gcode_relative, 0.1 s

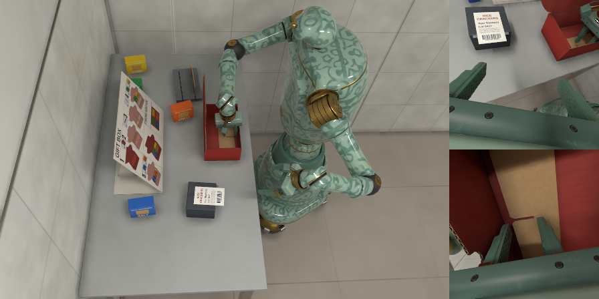R 391 96 872, -13 0 -99, 99 0 -13, 40. L 283 431 1035, 66 -39 -65, -51 -86 1, 110. Base. Camera 563 1187 2352, -8 -56 -83, -100 6 5

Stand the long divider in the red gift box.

T1 G91 G1 X1.1 Y-0.2 Z0.0 A0.0 B0.0 C0.0 S44.9
